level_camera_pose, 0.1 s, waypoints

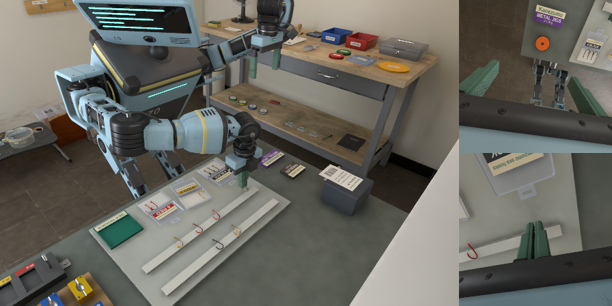R 57 644 752, 1 100 1, 76 -1 65, 1. L 128 370 1026, 0 100 0, -69 0 -72, 110. Base. Camera 687, 1 57 82, 100 -2 0
R514661438501600501576499565001 L532592506500600500431500428110 B500500500

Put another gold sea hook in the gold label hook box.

R506660435500600500600500497000 L532593506
